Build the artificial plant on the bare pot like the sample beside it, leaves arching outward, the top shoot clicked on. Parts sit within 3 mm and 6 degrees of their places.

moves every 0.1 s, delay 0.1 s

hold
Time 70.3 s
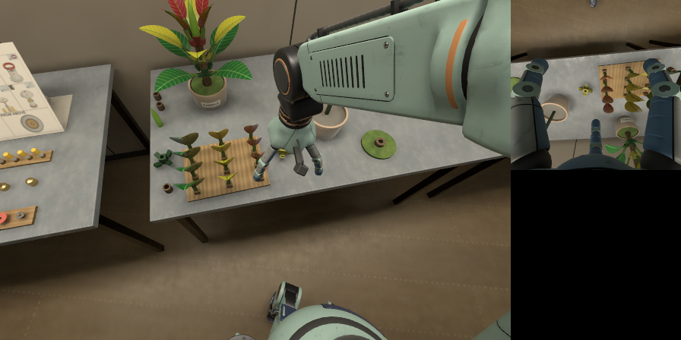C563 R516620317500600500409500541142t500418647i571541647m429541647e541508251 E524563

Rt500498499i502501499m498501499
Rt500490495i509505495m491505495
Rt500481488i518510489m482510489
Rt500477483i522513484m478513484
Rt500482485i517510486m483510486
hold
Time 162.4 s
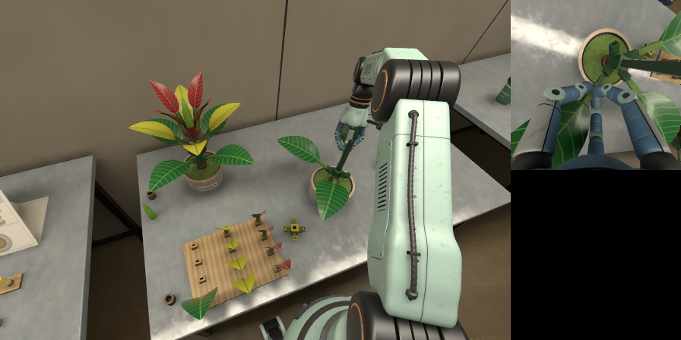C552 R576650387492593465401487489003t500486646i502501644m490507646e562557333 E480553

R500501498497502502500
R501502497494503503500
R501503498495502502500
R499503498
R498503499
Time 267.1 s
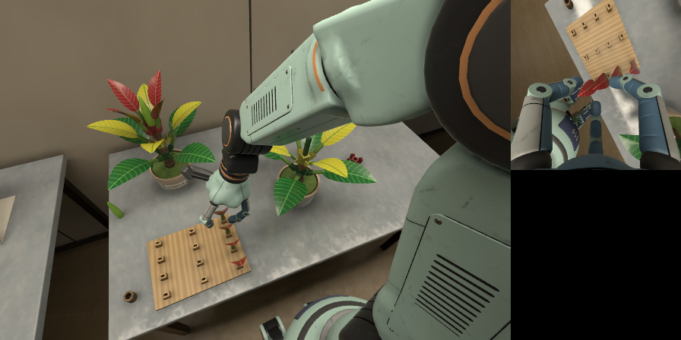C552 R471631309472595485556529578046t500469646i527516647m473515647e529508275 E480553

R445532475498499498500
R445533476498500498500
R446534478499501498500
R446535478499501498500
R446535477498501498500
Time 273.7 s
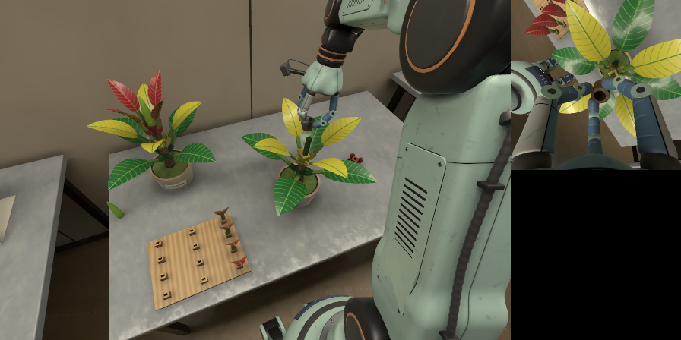C552 R536604371483597481563526573021t500486643i520507645m481507645e544518300 E480553

R515515515
R505513506
R501507501501500500500
hold
hold
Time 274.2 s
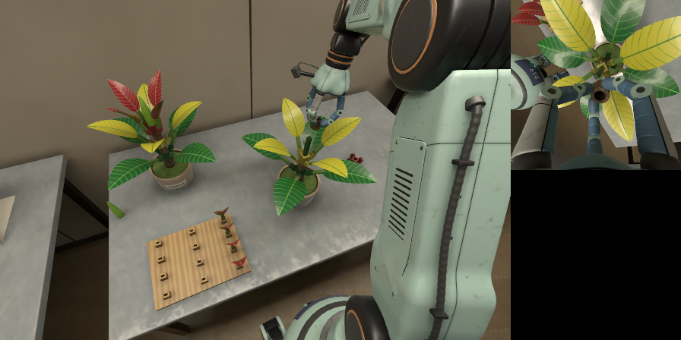C552 R541609375483597480562526574021t500486643i520507645m481507645e545522305 E480553

hold
hold
R494508493503500497500
R490515488505500495500
R490516489504500496500
R494515494502500498500
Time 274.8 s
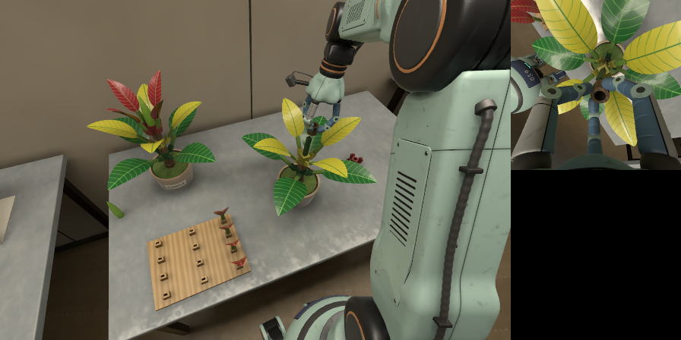C552 R538614372488598485563519575021t500486643i520507645m481507645e543519302 E480553

R498514498
R500513500501500500500
R500511500
R500508500
R500505500
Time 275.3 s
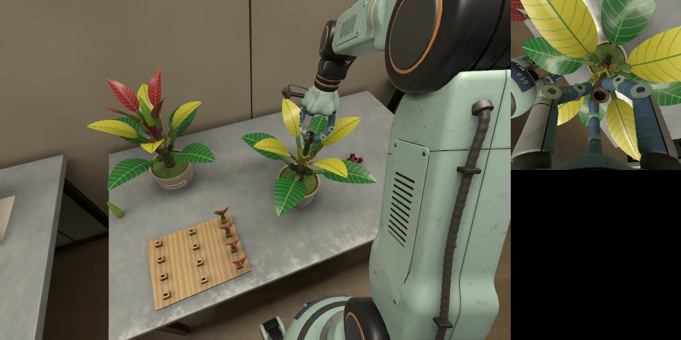C552 R537620371489598486563518576021t500486643i520507645m481507645e543520303 E480553

hold
hold
hold
R500511500
R500523500i488498495
R500529500
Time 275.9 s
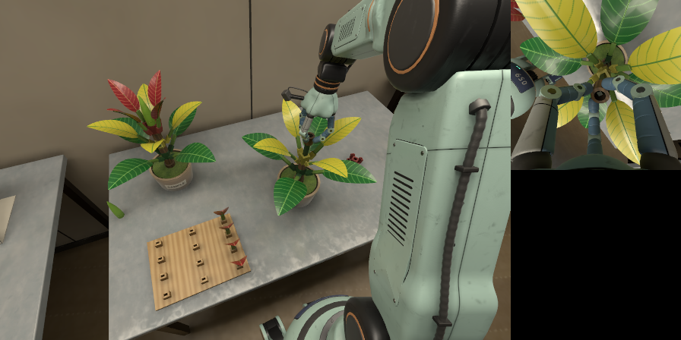C552 R537624371489598486563518576021t500486643i520507645m481507645e543521305 E480553

R500528500
R500522500
R500513500i491499497m509499497
R499506499i497500499m503499499
Rt500499500i501501500m499501500
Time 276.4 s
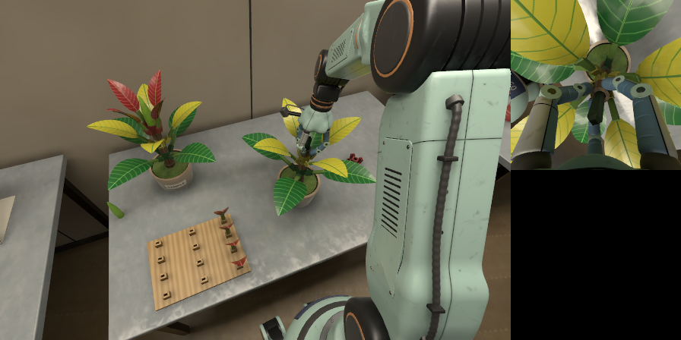C552 R537635371489598486563518576021t500486643i520507645m480507645e543524309 E480553

Rt500497500i503502500m497502500
R499501499t500494500i504503500m496503500
R499500499t500490502i505505501m495506501
R499499499t500490503i503505501m497505501
Rt500491503i502504501m498504501
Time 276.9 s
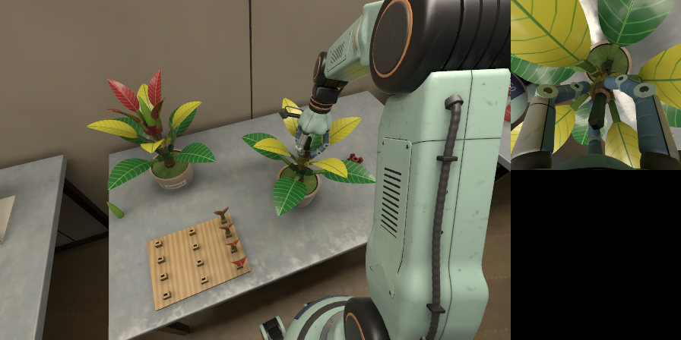C552 R537635371489598486563518576034t500479644i524511645m476511645e542524308 E480553

hold
Rt500497501i500501501m500502501
Ri500501501
R501498500t500499501
R502487501
R504473504500499500500
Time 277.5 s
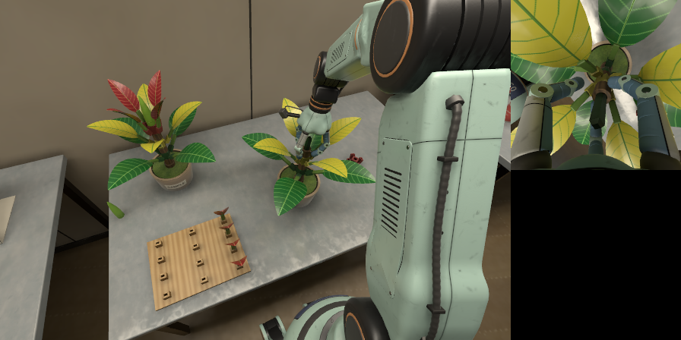C552 R537634370489598486563518576042t500471646i525515647m475515647e543523307 E480553

R507459506502495501500
R511449508504489502500t500499500i501501500m499500500
R517444511506483502500
R524446515507478502500
R535454519508472502500
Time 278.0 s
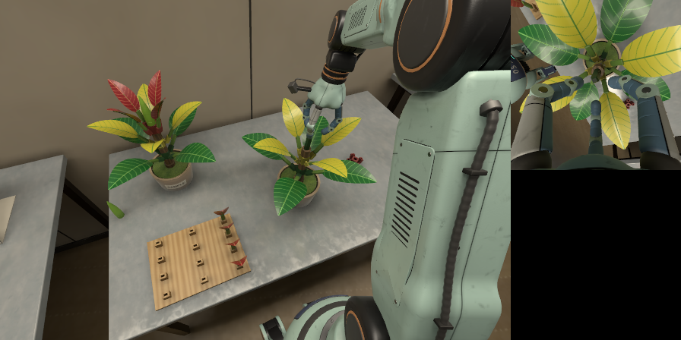C552 R543609375488599491546513588044t500470647i526515647m474515647e545517299 E480553

R545470522508469500500t500499500i501500500m499501500
R552490524507468499500
R555508525505469498500
R554524524505471498500
R550535523505473498500
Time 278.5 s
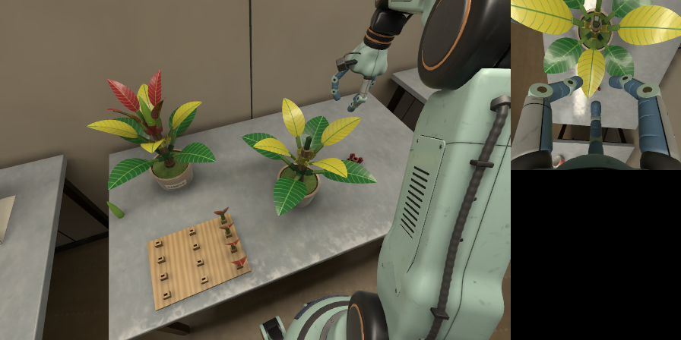C552 R569601388491600498492502600046t500469647i527515647m473516647e555524308 E480553

R544544520505476499500
R538550518505479499500
R534556517505481500500
R529559515504484500500
R526561513505485500500
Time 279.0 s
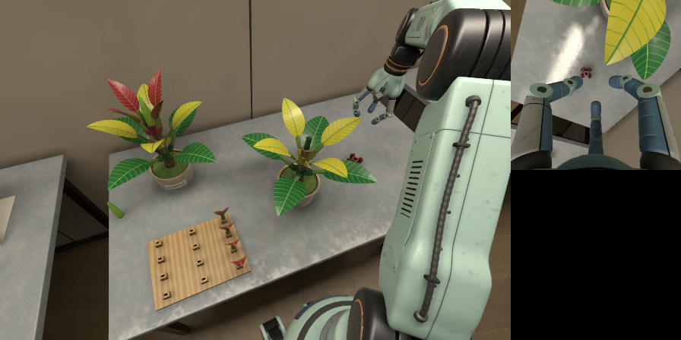C552 R591627398491600502452494587046t500469647i527515647m473516647e567540321 E480553

R523561513505486500500
R524563513505486500500
R523563513505486501500
R521561511505488501500
R518559509504490500500
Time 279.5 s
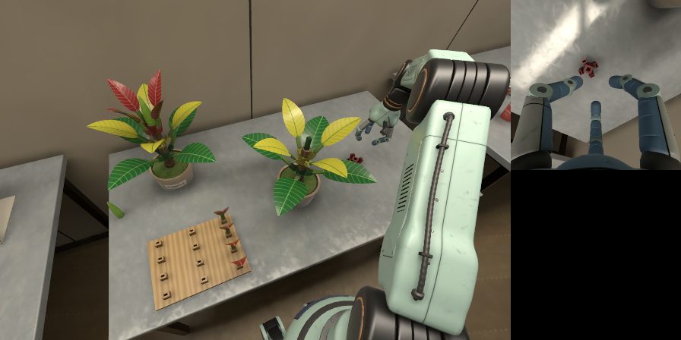C552 R604659405488599507431487571046t500469647i527515647m473516647e578562331 E480553

R512551506503493499500
R506543504502496500500
R502531502
R501519501
R500508500501500499500
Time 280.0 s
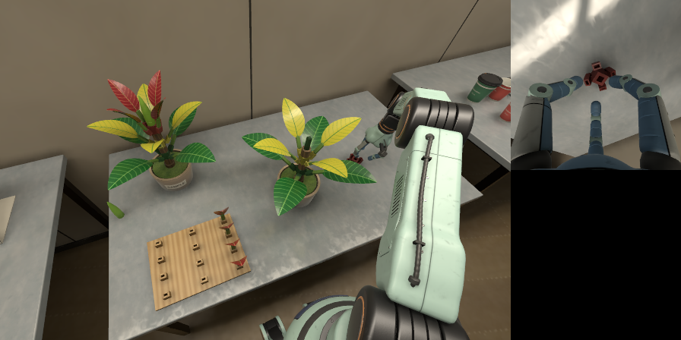C552 R609682407487599509424484563046t500469647i527515647m473516647e582578334 E480553

hold
R500500500
hold
hold
hold
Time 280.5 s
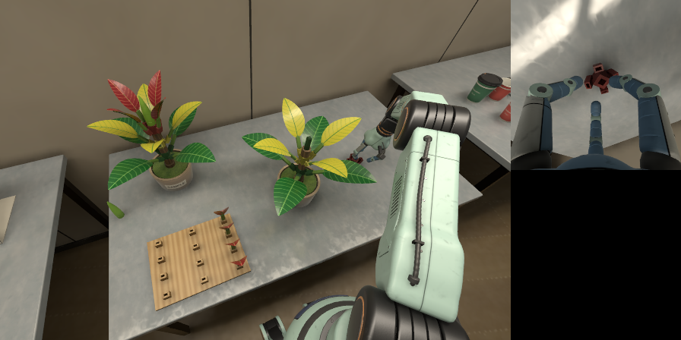C552 R609683407488599510424484563046t500469647i527515647m473516647e582578334 E480553

R499508500
R498516499
R498520499500499501500
R498517500t500501500i499499500m501499500
R499514500500500500500t500505499i494497498m506496498
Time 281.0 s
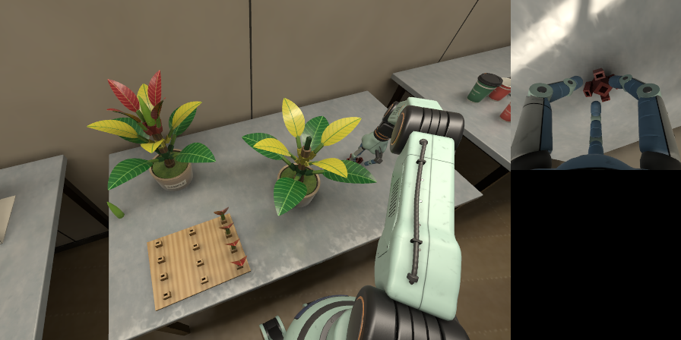C552 R608690407487599510424484562046t500469647i527515647m473516647e582584335 E480553

R500509500t500505500i495498500m505497500
R499505500i497499500m502499500
R499501501t500504499i495497499m505497499
R499499501t500504500i497498500m504498500
R499499501t500505500i496498500
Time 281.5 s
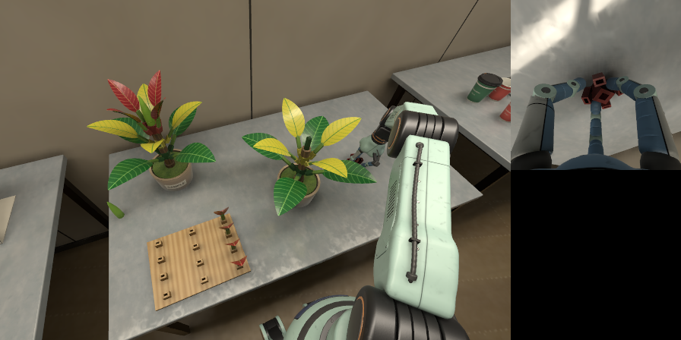C552 R608693407488599510424484563032t500476646i521512646m480512646e582585335 E480553

R498499501i497498501m503498501
R498500501t500501500i499500500m501499500
Rt500503498i494497497m506497497
Rt500507496i489494494m511494494
Rt500509496i487493493m514493493
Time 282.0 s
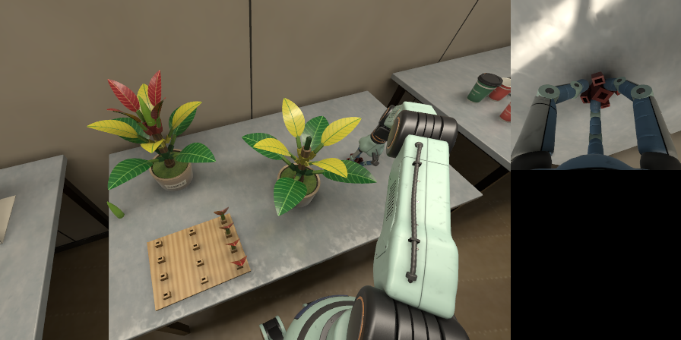C552 R607693408488599510424484563025t500481645i519509646m481509646e582585335 E480553

Rt500506497m513495494
hold
R500498500
R500487500
R500474500
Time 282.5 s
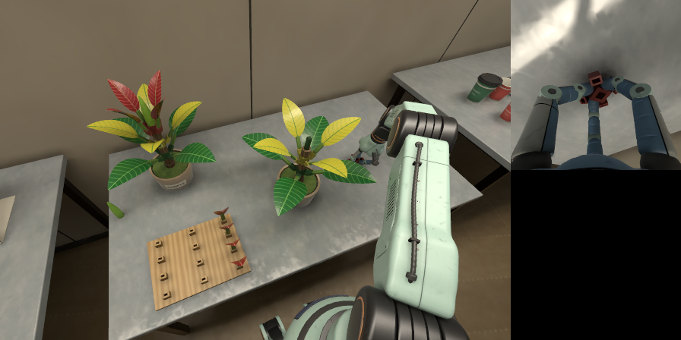C552 R607690408488599510424484563019t500487642i519506645m482506645e582583335 E480553

R496461500500502500500
R492451499499503500500
R487442498499504500500
R485440498499505501500
R484437498499506501500
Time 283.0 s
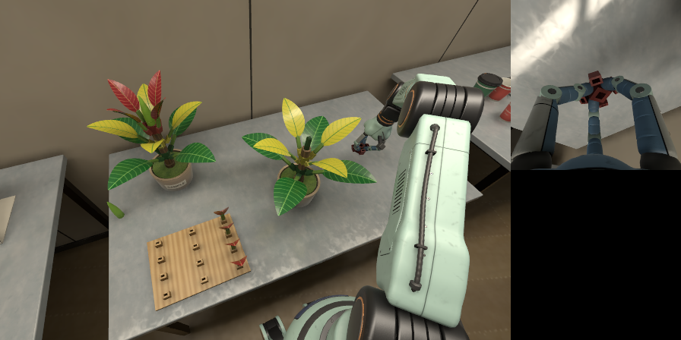C552 R602663407488599511428484567019t500487642i519506645m482506645e577562331 E480553

R484438497499506501500
R483438497499506501500
R483438497499506501500
R481439496498506500500
R477442492498506500500
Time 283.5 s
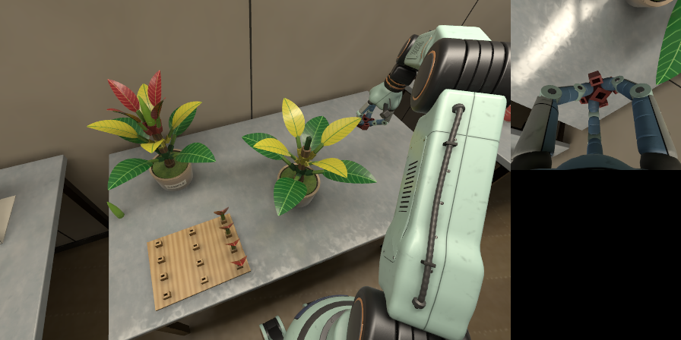C552 R593630406489599510436485576019t500487642i519506645m482506645e569542322 E480553

R471446486499507501500
R466452480500508501500
R460460474500509500500
R455470469500510499500
R452480464500510499500
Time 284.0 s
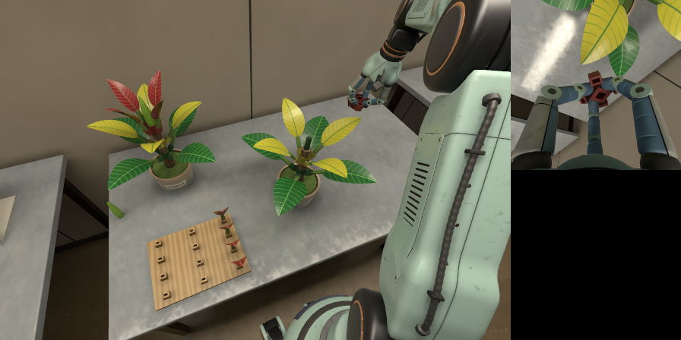C552 R573606394491599513449485585019t500487642i519506645m482506645e556522305 E480553

R451488461500510500500
R452494460500509500500
R455499463500508500500
R464508470500507500500
R474515479500505500500t500500501
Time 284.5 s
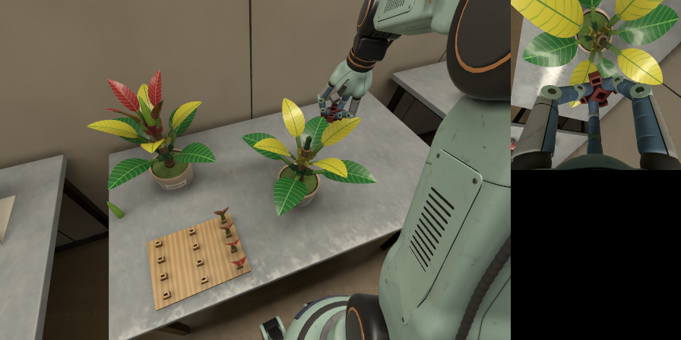C552 R549604374495599515464484592019t500487642i519506645m482506645e545510285 E480553

R486517489
R495513496
R499507500t500501499
R500502500
R500500500
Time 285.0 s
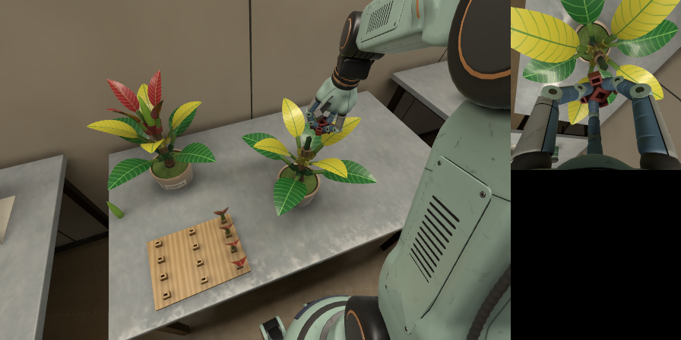C552 R545609371495599515466484593019t500487642i519506645m482506645e544509284 E480553

hold
hold
R491506499502500501500
R482512499505500502500
R484514499505500502500
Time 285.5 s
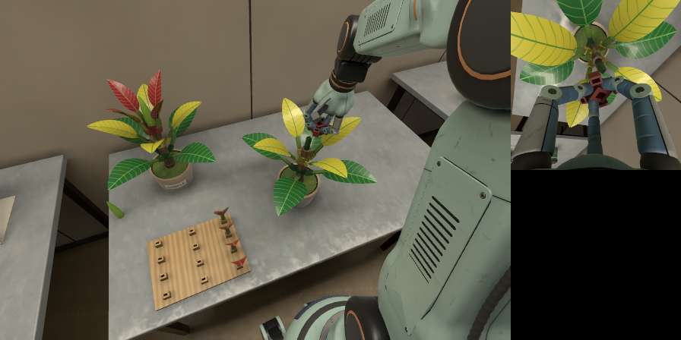C552 R541612371493598518466480592019t500487642i519506645m482506645e543509283 E480553

R491514499t500500501
R496514500
R499513501
R500511500t500501499
R500509500i488498496
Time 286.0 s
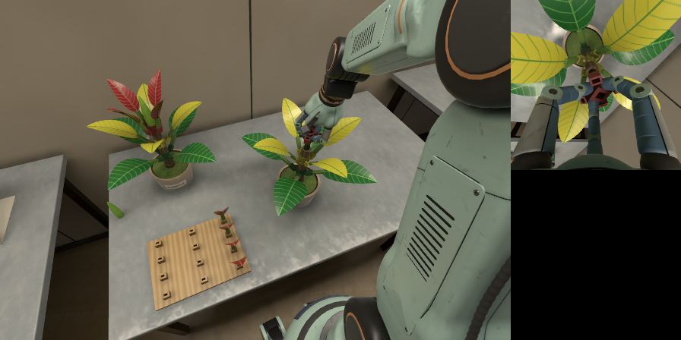C552 R539619371493598520466478592019t500487643i519506645m482506645e542510285 E480553

hold
R500502500
Ri488498495
hold
R500501500
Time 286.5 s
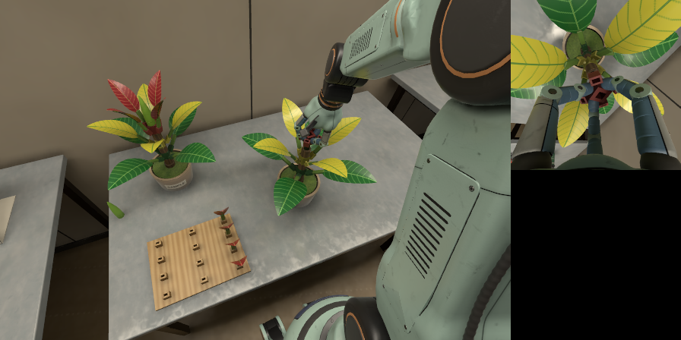C552 R539620371492598520466478592019t500487642i519506645m482506645e542511286 E480553

R500509500
R500518500
R500518500
R500513500t500500501i491498497m509498497
R500507500t500501500i497499499m503499499
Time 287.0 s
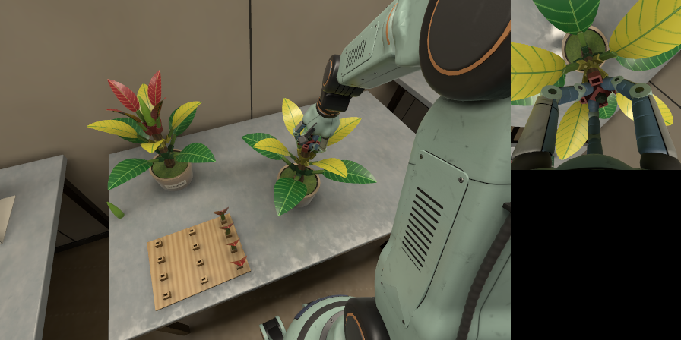C552 R539627370492598520466478592019t500487643i519506645m482506645e542512290 E480553

R500503499t500499500i501501500m499501500
Rt500497499i503502500m497502500
R501502499500500500500t500495500i504503500m496503500
R501501499i503502500
Rt500495501
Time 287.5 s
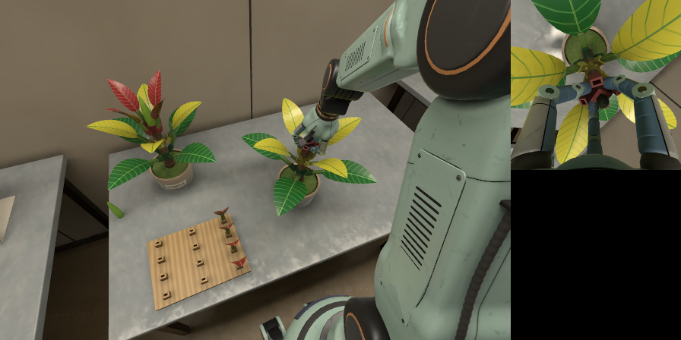C552 R539628370492598521466478591027t500483643i523508645m478508645e542512290 E480553

R500499499t500494502i501503501m499503501
Rt500493503i500504501m499504501
Rt500494502m499504501
Rt500496502i501503501m499503501
R500498500
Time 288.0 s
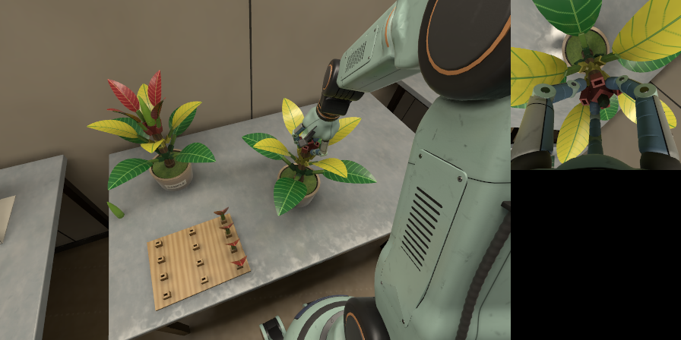C552 R539628370492598521466478591036t500474646i523512646m477512646e542512290 E480553

R500487500
R499474499500501500500t500504501i496500501m504499501
R492466492499504501500t500505500i496499500m504499500
R483466482497509502500t500505500i496498500m505498500
R471482468495515503500t500506500i495497500m505497500
